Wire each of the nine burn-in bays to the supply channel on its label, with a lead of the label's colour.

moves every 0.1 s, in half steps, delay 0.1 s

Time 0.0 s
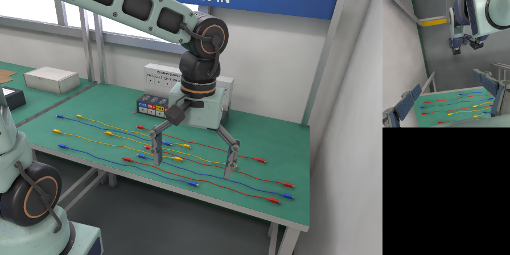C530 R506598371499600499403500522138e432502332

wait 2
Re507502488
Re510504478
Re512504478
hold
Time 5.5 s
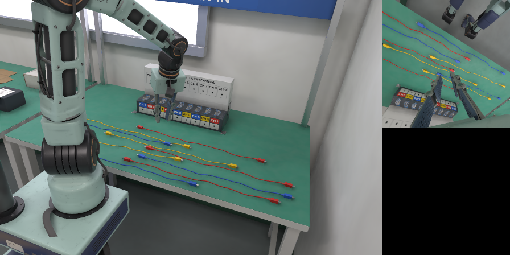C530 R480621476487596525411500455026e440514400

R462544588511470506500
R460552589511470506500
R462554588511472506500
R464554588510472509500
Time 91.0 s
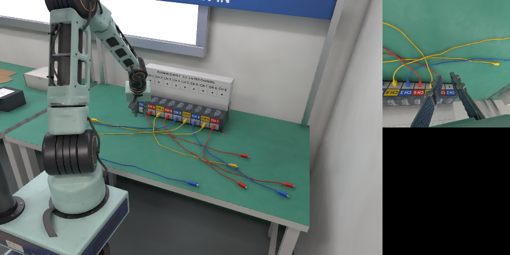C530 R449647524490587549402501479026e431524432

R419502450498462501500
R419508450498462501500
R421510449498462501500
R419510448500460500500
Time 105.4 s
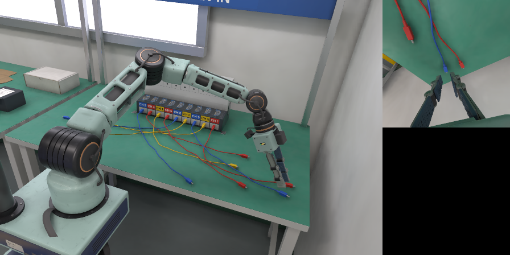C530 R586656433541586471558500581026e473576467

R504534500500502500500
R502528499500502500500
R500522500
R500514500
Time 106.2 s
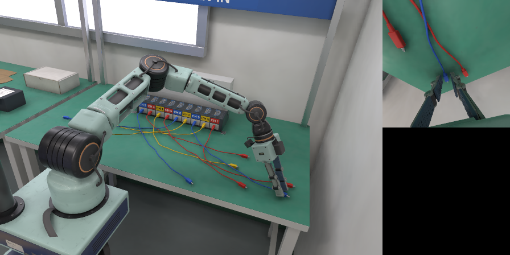C530 R587664434540586470560500580026e474580468

R500500500
hold
hold
hold
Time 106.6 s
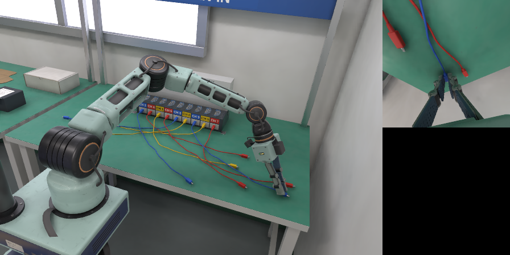C530 R587664434540586470560500580011e474580468

hold
hold
R496490502500496500500
R494476502500490500500e487478499
R490458507500480500500e478454494
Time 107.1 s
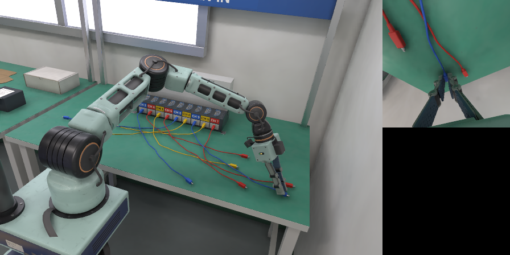C530 R586662434541586471558500581011e473578468

R484446513500472500500e467436490
R474446531500468500500e458434490
R466454552500468500500e453442492
R459462572500466500500e445448493
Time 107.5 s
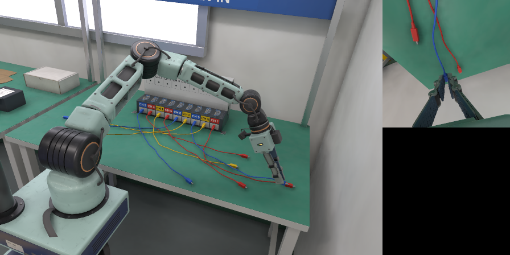C530 R582651439547586480539500592011e464564466

R456466584500462500500
R454466585498462501500
R454466585498462501500
R456466584501462502500
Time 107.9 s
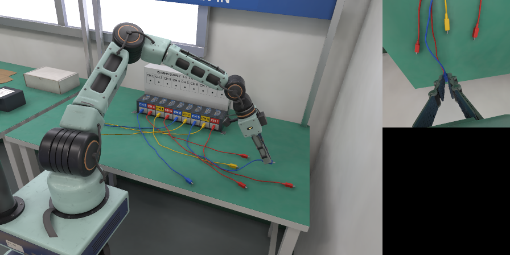C530 R572644457550586493512501599011e453553463

R455466587501462502500e462458477
R455466587500462500500e464464478
R456466589500462500500e470466476
R457464586503462501500e476466475
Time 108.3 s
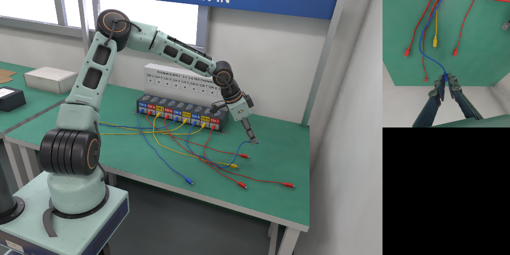C530 R562636476550586508483501599011e445545458

R456466584501462502500e483470477
R455464587500460500500e486474478
R455466587500460500500e491480480
R456468589503460501500e497482482
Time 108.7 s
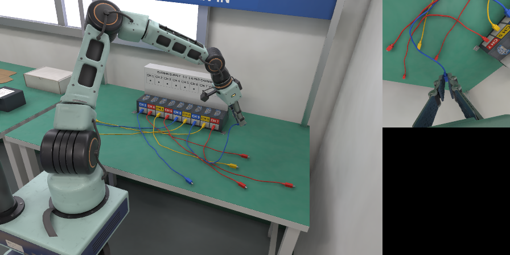C530 R553629495545587522455501589011e441540453

R459474585502462499500
R456480589500462500500
R457488588500462500500
R457494588501460502500
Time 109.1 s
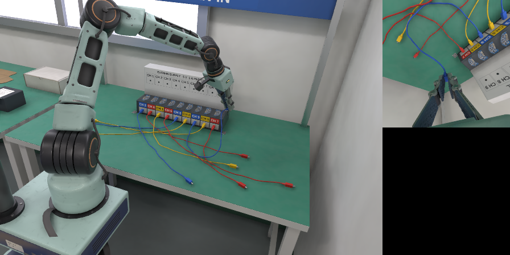C530 R542624516536587534429501571011e442538452

R461496587503460501500
R471502578502464499500
R487508565500470500500
R503516558501472502500
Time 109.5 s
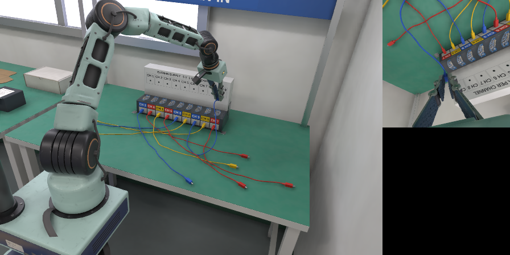C530 R536624531526587542414501552011e448542455

R516522547501476502500
R518520536502482499500e538534518
R512514523502488499500e523524512
R505506511502492499500
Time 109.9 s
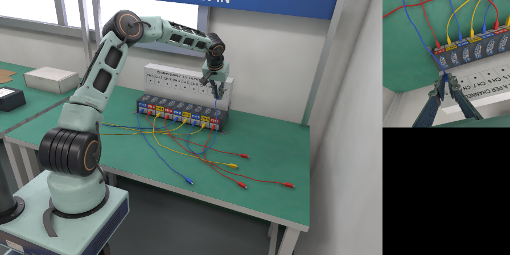C530 R538628541518587546407500537011e456549458

R504500505
hold
hold
hold
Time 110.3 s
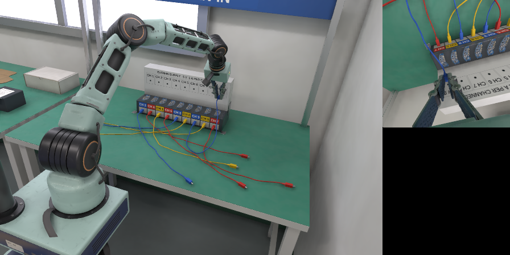C530 R539628542517587547406500535011e457549458

R505500507
R511500515
R511500519
R509500520
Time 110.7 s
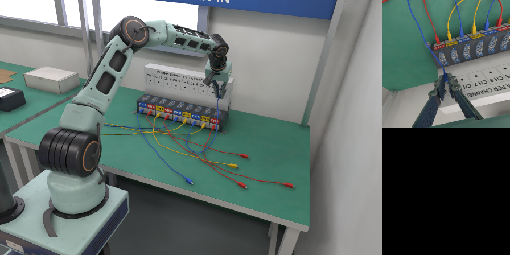C530 R541628545517587546406500535011e459552460

R507498521
R508500523
R512498528
R513498529
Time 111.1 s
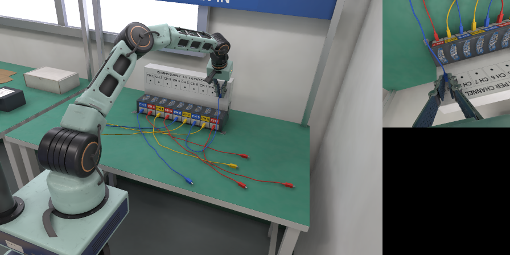C530 R542628548516588545406500535011e463556462

R511498526
R508498523
R506498513
R502498504
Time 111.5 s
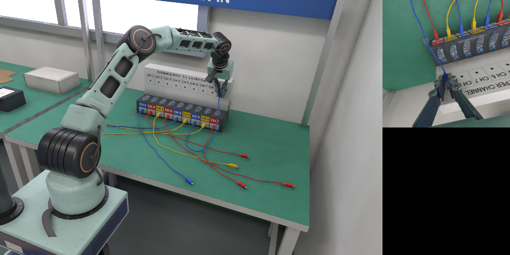C530 R542628548516588545406500535011e463557462

R500498500
R499498498
hold
hold
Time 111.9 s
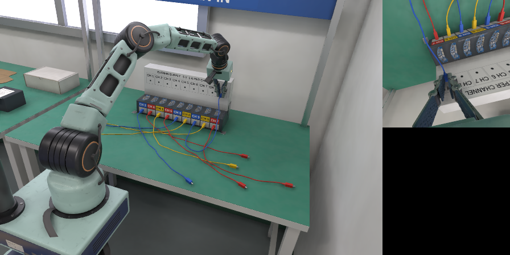C530 R542629548517587546406500535011e462555461

R499496498500500500515
hold
hold
hold
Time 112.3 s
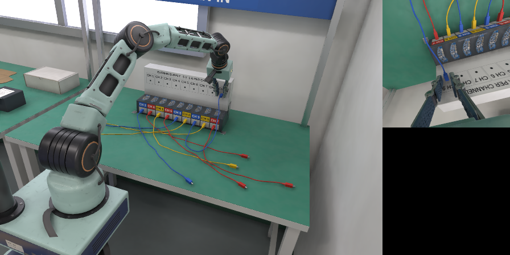C530 R542628548517587546406500535026e462554461

R500500500
R498490496500502500500
R499478487500506500500
R504470468500514500500
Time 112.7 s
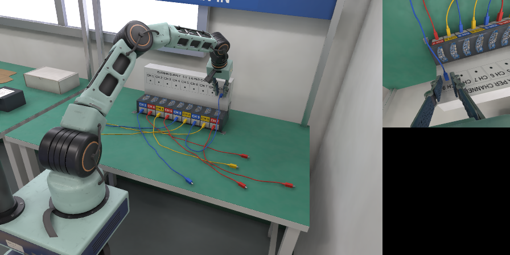C530 R542626547518587546407500537026e460553460

R512468451500524500500
R525482432500530500500e467472488
R539500420500534500500
R546512415500536500500
